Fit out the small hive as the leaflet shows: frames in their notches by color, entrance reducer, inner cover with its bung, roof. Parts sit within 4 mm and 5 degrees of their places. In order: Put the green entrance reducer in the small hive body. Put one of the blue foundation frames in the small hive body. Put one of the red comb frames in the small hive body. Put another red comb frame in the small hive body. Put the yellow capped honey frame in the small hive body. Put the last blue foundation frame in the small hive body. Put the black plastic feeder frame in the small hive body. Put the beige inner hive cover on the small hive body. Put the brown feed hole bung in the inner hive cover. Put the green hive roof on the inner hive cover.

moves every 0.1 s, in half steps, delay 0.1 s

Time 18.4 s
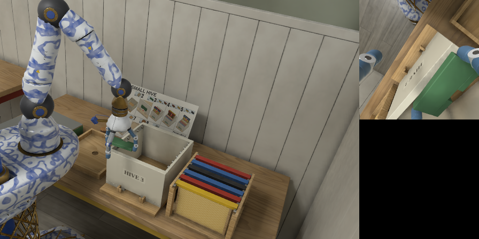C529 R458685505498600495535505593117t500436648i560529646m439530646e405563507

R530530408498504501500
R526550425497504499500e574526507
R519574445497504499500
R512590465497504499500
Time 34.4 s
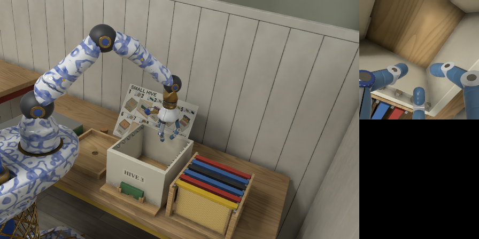C529 R505689544500600500541500591036t500474647i523513646m477513647e441583521

B496475499
B495468499
B495463500
B494459500
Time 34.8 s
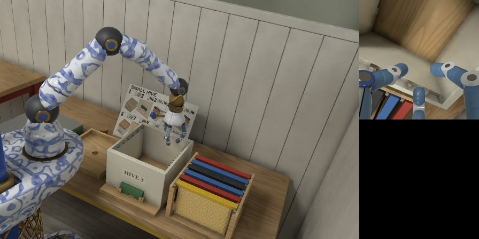C529 R514689535500600500541500591037t500474647i523513647m477513647e451583512

B493455500
B492453499
B492452499
B492451500
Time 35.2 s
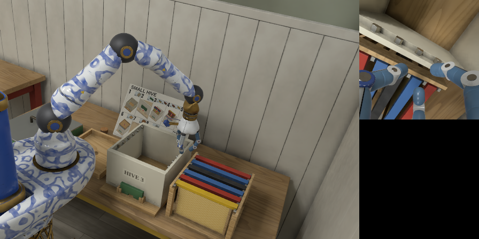C529 R529689522500600500541500591037t500474647i523513647m477513647e467583499

B492452500
B493454499
B493458499
B494463500
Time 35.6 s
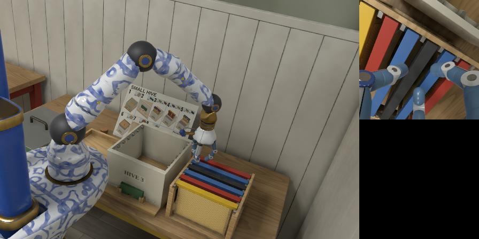C529 R545689508500600500542500591037t500474647i523513647m477513647e482583485

B495468500
B496475499
B497482500
B498489500
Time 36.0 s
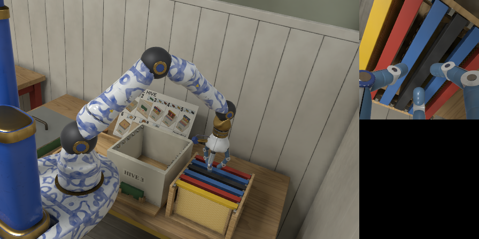C529 R554689500500600500542500591037t500474647i523513647m477513647e489583479

hold
hold
R501522497
R505546491
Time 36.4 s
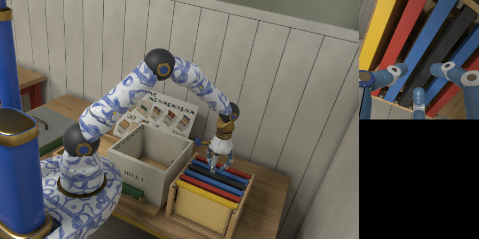C529 R556689499500600500542500591037t500474647i523513647m477513647e491583477

R505554491
R504550494
R501540497
R499528498
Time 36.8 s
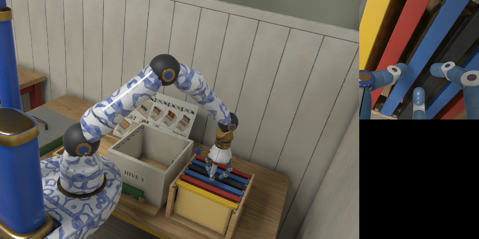C529 R557701497500600500542500591037t500474647i523513647m477513647e497589478

R500518500
R500514500
hold
Rm500502501
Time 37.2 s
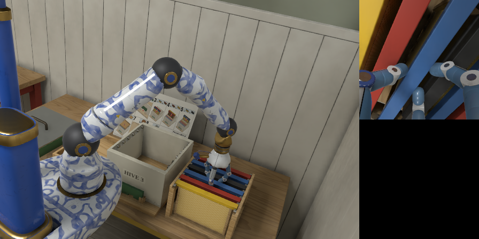C529 R557704497500600500541500591035t500474646i522512646m477512646e498590478

Ri496499501
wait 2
Ri494498499
Rt500503500i494498498m505499499
Rt500507498i489495495m510496496
Rt500512495i485492492m516493493
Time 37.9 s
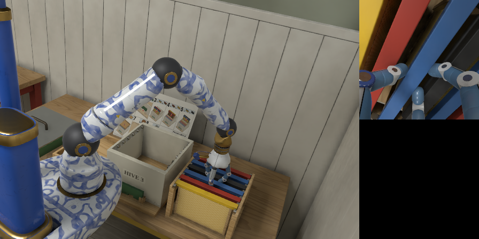C529 R557704497500600500542500591032t500474646i519511647m478511646e498590478

Rt500512495m513493494
Ri492491495m507493496
Rt500511496i497491497m501492498
Ri499490498m500492499
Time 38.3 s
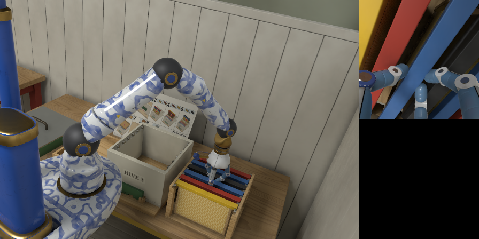C529 R557704497500600500542500591021t500475646i511510644m488510643e498590478

hold
Ri499489498m500491499
R500498500
R500488500t500512495i500489497m499491498
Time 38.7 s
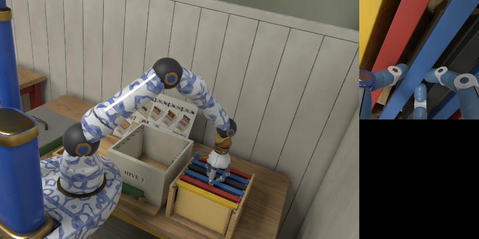C529 R557704497500600500542500591021t500475646i512509644m487509644e498590478

R500474500
R500458500i501490498m498492499
R500436500
R500412500t500514494i502490498m497492499
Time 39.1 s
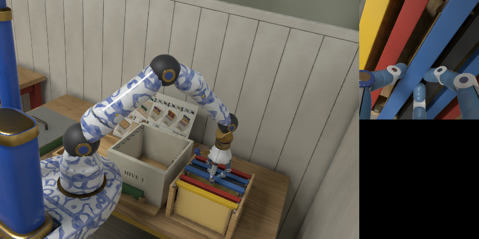C529 R557695497500600500542500591022t500473646i512508644m487508644e494586477

R500396500
R500392500
R500392500
R500390500
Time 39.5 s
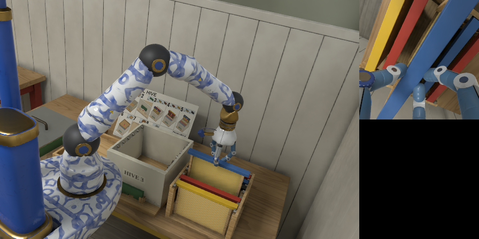C529 R557675497500600500542500591022t500473646i512508644m486508644e488580475

R491402504
R475420508
R452444515
R427470523
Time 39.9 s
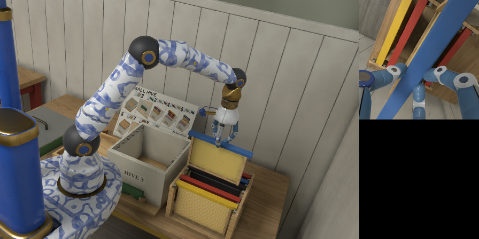C529 R551654499500600500542500591022t500473646i512508644m486508644e477572472

R410488528
R399496532
R394500532
R394500532499498503500
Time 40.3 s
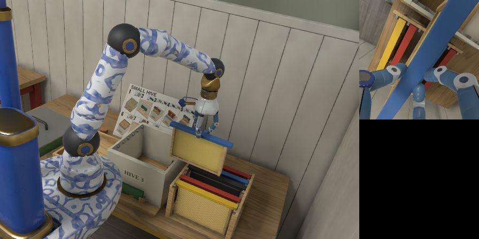C529 R530653505501600500542500591022t500473646i512508644m486508644e462566469

R395500534
R395502534
R394502532
R394502532
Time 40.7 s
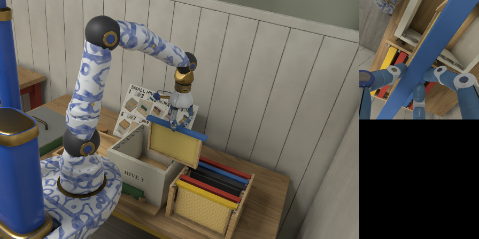C529 R510654511501600500541500591022t500473646i512508644m486508644e451563466

R397502533
R401500532
R418500527
R443502519
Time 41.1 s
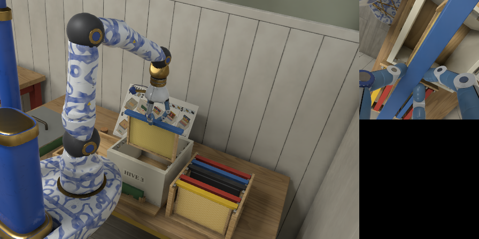C529 R486654518501600499541500591022t500473646i512508644m486508644e440561459

R470500510
R489500504
hold
hold
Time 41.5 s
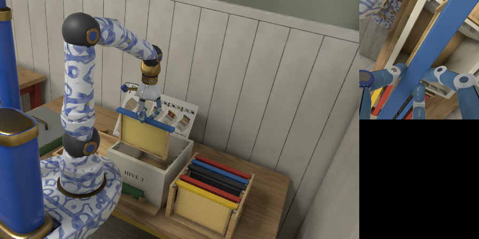C529 R482654519500600500541500591022t500473646i512508644m486508644e439561459

hold
Rt500515494i502491499
R499500498
R500506494
R500516489
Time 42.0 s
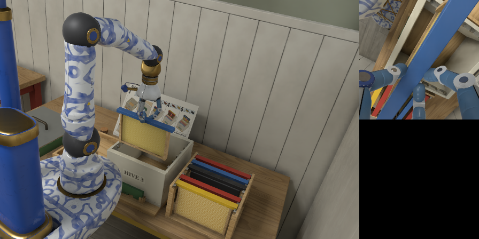C529 R482655519500600500541500591022t500473646i512508644m486508644e439561459

R500526489
R499536492
R499552496
R500566500496500501500
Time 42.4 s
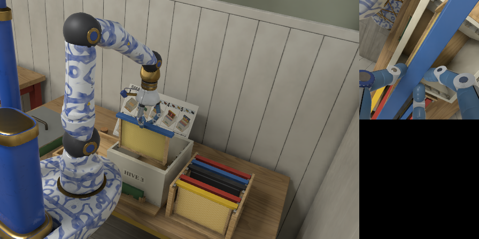C529 R482662517500600500541500591022t500473646i512508644m486508644e441561461

R501580502494500502500
R501588502494500502500
R499590498494500502500
R497584499494500502500
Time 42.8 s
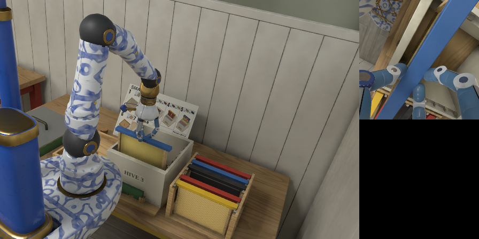C529 R482678517498600496541505591022t500473646i512508644m486508644e449563469

R498566501
R500544500498500501500
R499520498
R500504500
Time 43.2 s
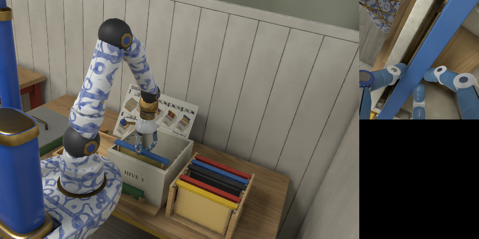C529 R482693517497600492541509591022t500473646i512508644m486508644e458567479

hold
hold
hold
R502506499498500501500
R503514501497500503500
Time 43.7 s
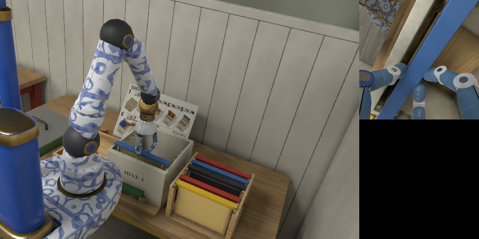C529 R482694517497600492541509591022t500473646i512508644m486508644e459567480

R503520501
R501520502
R500520500
R500520500
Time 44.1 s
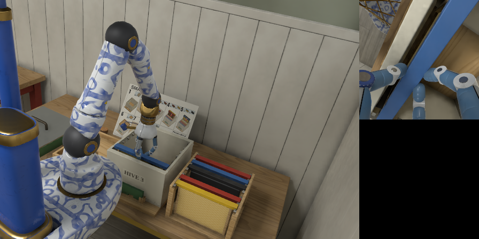C529 R483698517495599491541510591022t500473646i512508644m486508644e462569483

R499512498
R499504498
hold
hold
